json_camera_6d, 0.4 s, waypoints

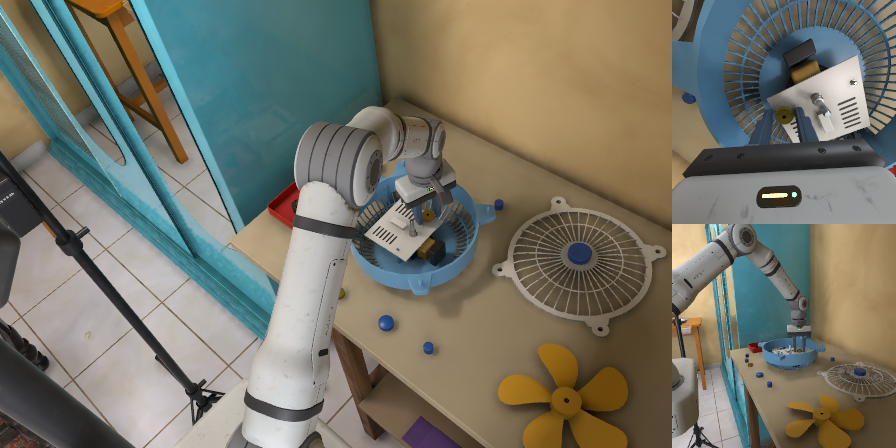R 190 -21 1307, 16 60 78, -89 43 -15, 32. Camera 1095, -16 -61 -78
{"arm": {"position": [0.190, -0.021, 1.307], "rotation": [0.426, 0.675, -0.602, -0.890, 0.430, -0.148], "gripper": 0.032}}

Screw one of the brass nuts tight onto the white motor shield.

{"arm": {"position": [0.190, -0.021, 1.307], "rotation": [0.946, 0.136, -0.294, -0.282, 0.792, -0.542], "gripper": 0.032}}
